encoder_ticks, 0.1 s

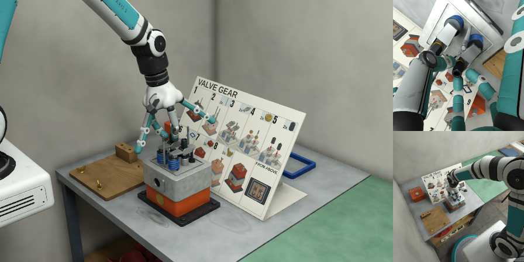R joints -6 20 117 -13 37 -59, 559 18 199, 15 -12 -98, 27 96 -8, 24, tips 0 -21 147, 107 -35 134, 12 16 146, -12 16 146, -108 -35 133. Torso joints 744. Base. Camera -161 -920 755, 59 69 -42, 75 -66 -1
1982,2271,3374,1901,2464,1378,24,0,-21,147,107,-35,134,12,16,146,-12,16,146,-108,-35,133,744,0,0,2048

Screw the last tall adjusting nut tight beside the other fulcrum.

1983,2273,3372,1902,2466,1379,24,0,-21,147,112,-37,130,11,15,146,-12,16,146,-113,-36,129,744,0,0,2048
